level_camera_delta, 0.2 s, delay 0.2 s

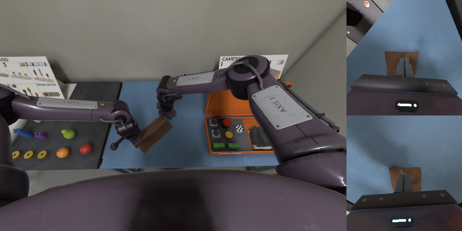R -43 658 389, -7 99 8, 70 10 -71, 2. L -201 658 237, -7 100 7, -69 -10 72, 2. Base. Head -3 58. Camera 723, 0 85 52, 100 0 0

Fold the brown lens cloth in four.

R515522484493500493498 L515522484493500493498 B500500500 E500500
